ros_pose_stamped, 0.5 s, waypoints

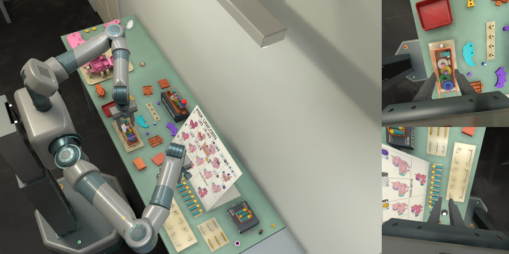R 440 -431 968, 0 0 -100, -100 0 0, 21. L 383 19 880, 0 0 -100, 100 0 0, 58. Base. Camera 101 -1072 2421, 31 49 -81, 88 -48 4
right_pose: {position: {x: 0.4400, y: -0.4307, z: 0.9682}, orientation: {x: 0.707, y: -0.707, z: -0.001, w: 0.000}}
right_gripper: {position: 0.0214}
left_pose: {position: {x: 0.3834, y: 0.0192, z: 0.8805}, orientation: {x: -0.708, y: -0.706, z: 0.001, w: 0.002}}
left_gripper: {position: 0.0581}
base: {forward: 0.0000, left: 0.0000, turn_left: 0.000}

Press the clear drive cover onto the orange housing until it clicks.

right_pose: {position: {x: 0.4399, y: -0.4310, z: 0.9681}, orientation: {x: 0.707, y: -0.708, z: 0.001, w: -0.001}}
left_pose: {position: {x: 0.3834, y: 0.0195, z: 0.8658}, orientation: {x: -0.708, y: -0.706, z: 0.001, w: 0.002}}
left_gripper: {position: 0.0481}
base: {forward: -0.0001, left: -0.0006, turn_left: 0.000}
